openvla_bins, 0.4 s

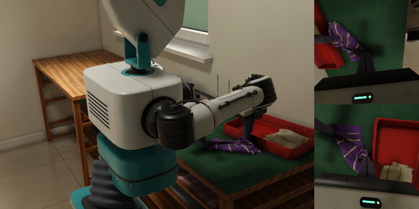R 361 140 1464, -4 86 51, 83 -26 49, 2. L 189 159 1461, 38 78 50, -79 56 -27, 1. Base. Camera 702, -5 -93 -35

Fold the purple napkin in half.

124 132 100 118 136 127 1 131 120 130 120 123 143 1 128 128 128
